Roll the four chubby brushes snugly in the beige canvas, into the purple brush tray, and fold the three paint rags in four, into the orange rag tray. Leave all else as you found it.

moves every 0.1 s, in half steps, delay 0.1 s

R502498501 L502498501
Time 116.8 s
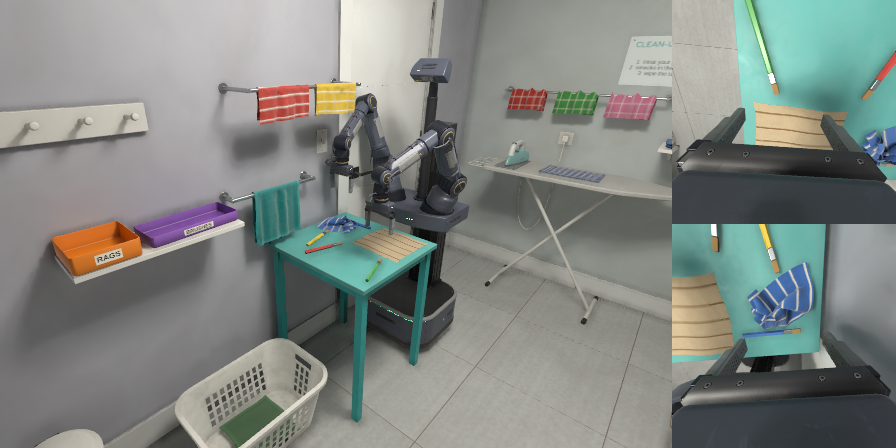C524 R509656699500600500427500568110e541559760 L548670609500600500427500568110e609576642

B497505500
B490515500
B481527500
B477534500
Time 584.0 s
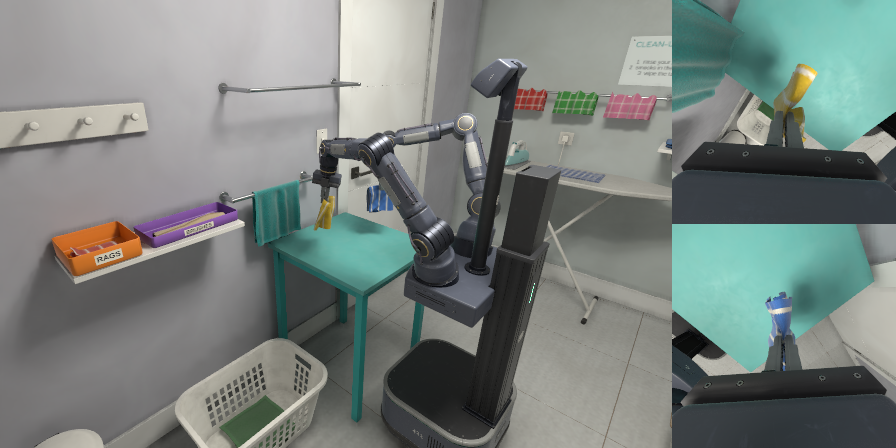C524 R553642665492599513469486594003e633569645 L490643620487599507596514475003e535572547

R475480507504470500500 L502476481500530504500
R475480507504470500500 L502478481500530504500
R473482506504470502500 L503480484500530504500
R478482506506472502500 L504480485499530506500
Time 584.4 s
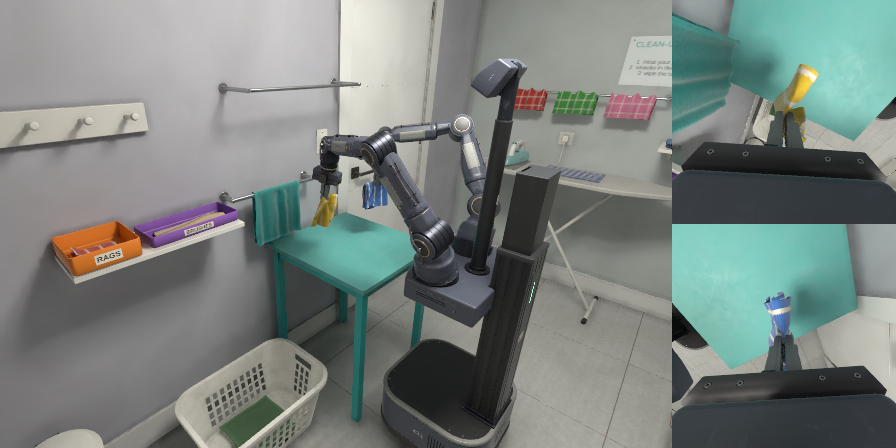C524 R548639667490599513451483586003e631571646 L490639617486599510589517457003e536570543

R481486505506472501500 L502484486499530506500
R481488503504470500500 L503484488500530504500
R483490504504472500500 L502488490498528504500
R493494501502484501500 L501492492499516502500
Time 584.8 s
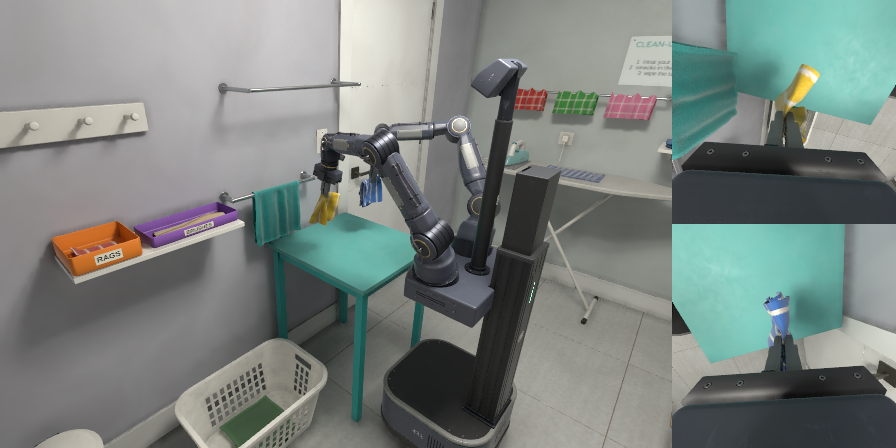C524 R543636668486598514434480572003e628572647 L490636614485598513576520438003e537569538

R500496500 L502496496
hold
hold
hold
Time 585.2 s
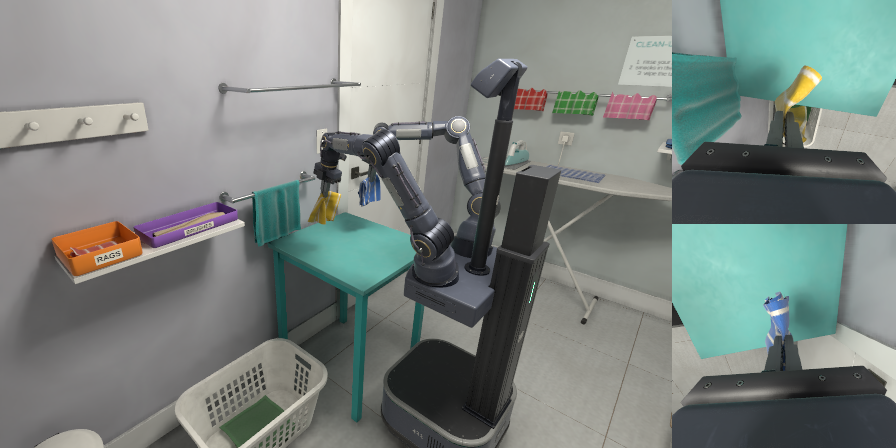C524 R542635668485598514429479567003e628573648 L490635613485598514571520433003e537568537

hold
hold
hold
hold
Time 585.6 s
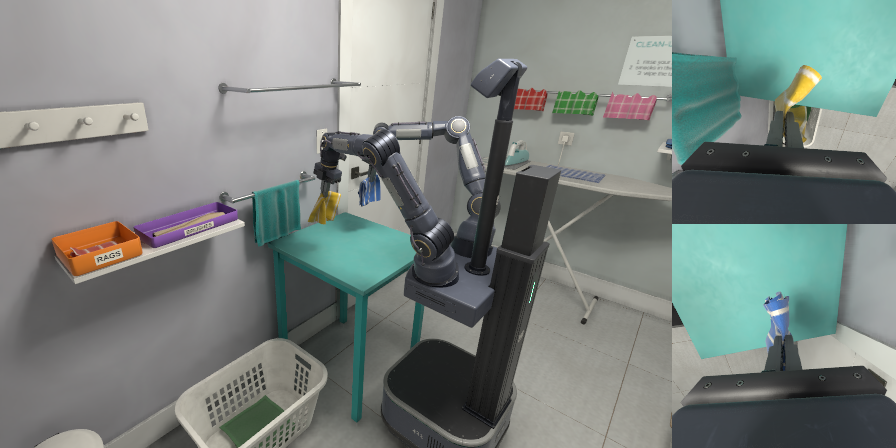C524 R542635668485598514429479568003e628573648 L490635613485598514572520433003e537568537

R501498498500498500500
hold
hold
hold
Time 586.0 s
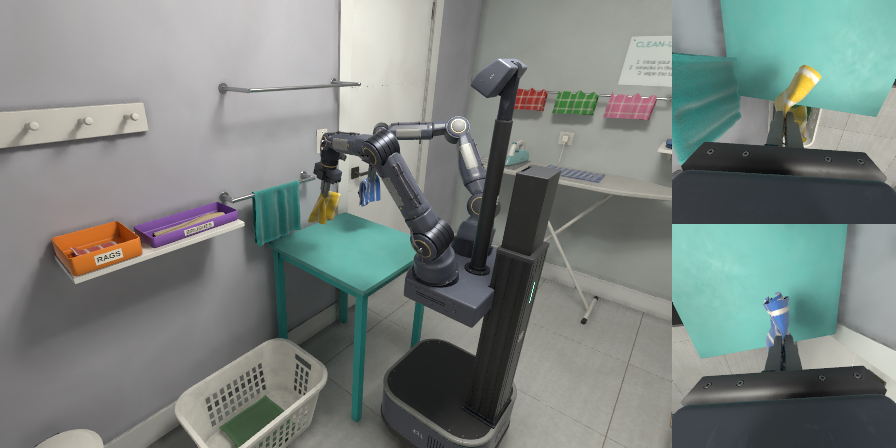C524 R541635668485598514429480567003e628573648 L490635613485598514572520433003e537568537

hold
hold
hold
hold
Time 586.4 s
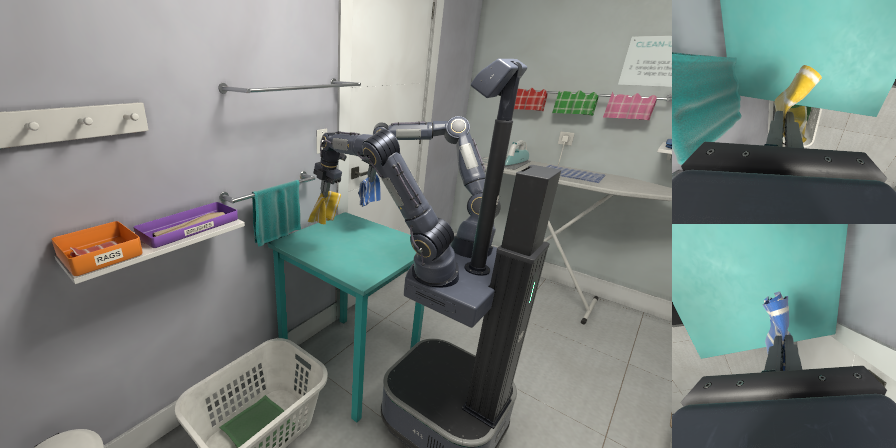C524 R541635668485598514429480567003e628573648 L490635613485598514572520433003e537568537

hold
R503496499 L503496499
R503486499e499492506 L503486499e497490501
R503474499e498478506 L503472499e497476501
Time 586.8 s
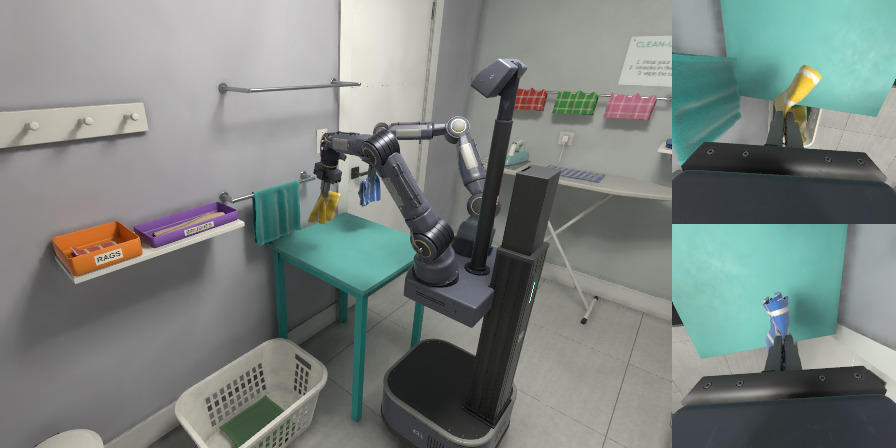C524 R542634668485598514429480567003e628572648 L490635613485598514572520433003e537568537

R503460499e497464503 L501460498e497464501
R503452499e497460501 L501452498e499460502
R501446498e498458499 L501448498e499458502
R501450498e496458498 L503450499500502500500e499458502
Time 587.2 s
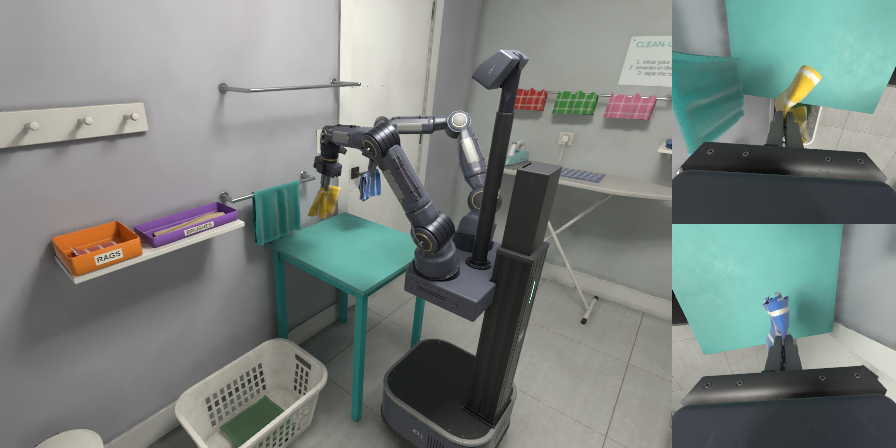C524 R542625668485598514429480567003e628563648 L490626613485598514572520433003e537559537

R501456498e497460501 L503454499e499460502
R502456501e497460501 L503456499e499460502
R502460501e497460501 L503460499e497460501
R503460499e497460501 L503460499e497460501
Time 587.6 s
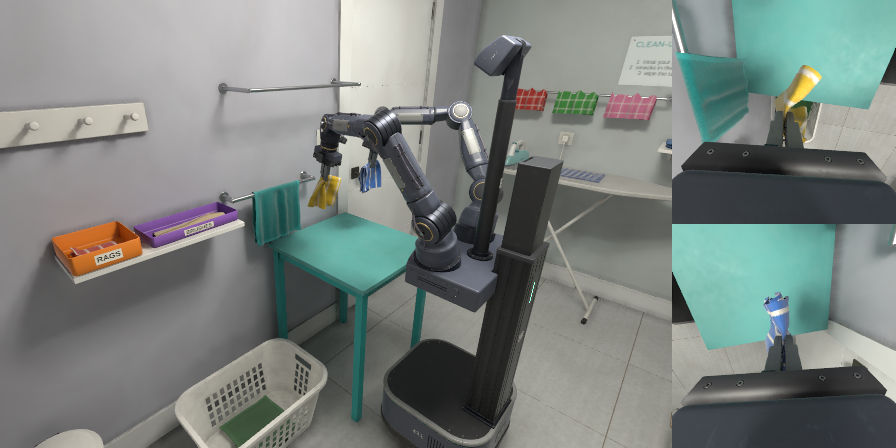C524 R542616668485598514429480567003e628555648 L490616613485598514571520433003e537550537

R503460499e499460502 L501458498e499460502
R503456499e497460501 L501456498e499460502
R503456499e497460501 L503456499e499460502
R503458499e497460501 L503458499e499460502
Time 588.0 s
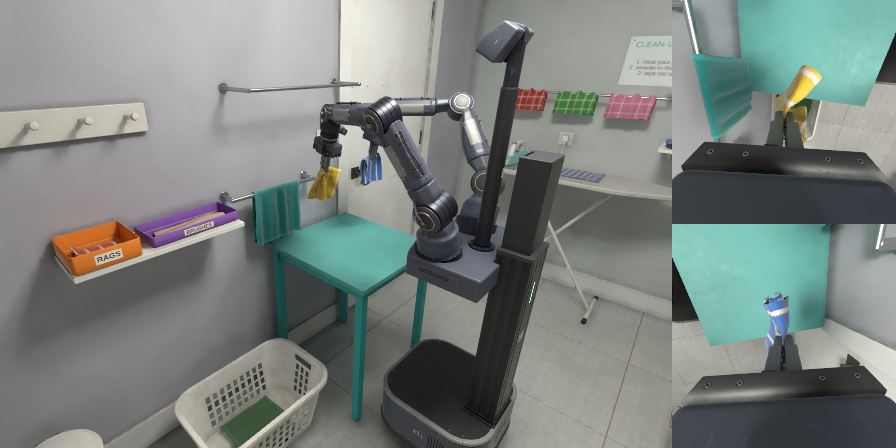C524 R542607668485598514429480567003e628546648 L490607613485598514571520433003e537541537

R503458499e497462503 L503458499e499460502
R501460498e497462503 L503462499e497460501
R501468498e497462503 L503470499e497460503
R503482499e497472503 L501480498e497472503
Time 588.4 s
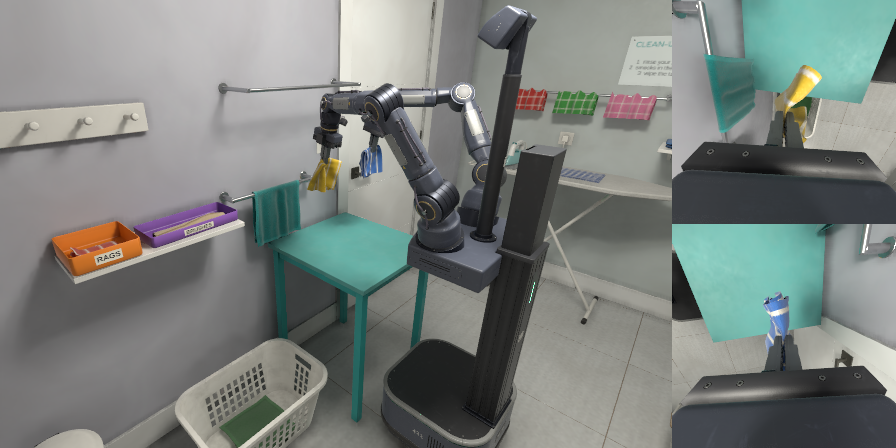C524 R541599668485598514429480567003e628537648 L490599613485598514571520433003e537532537

R503494499
hold
hold
hold
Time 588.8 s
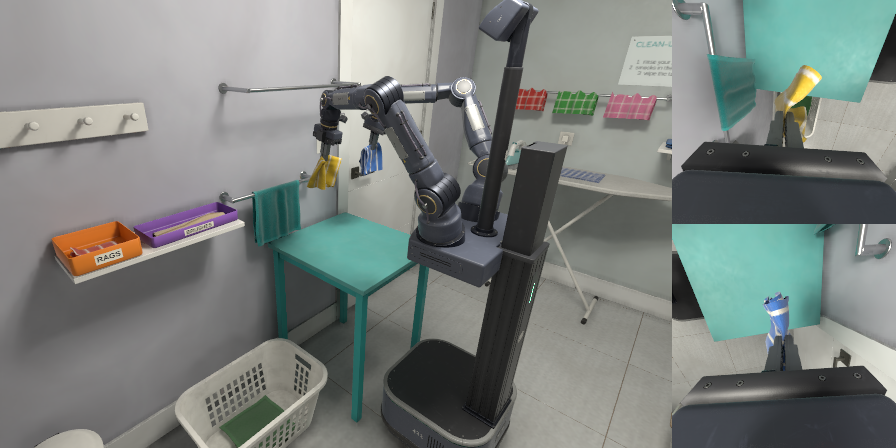C524 R542598668485598514429480567003e628535648 L490598613485598514571520433003e537531537

hold
L503498499
hold
hold
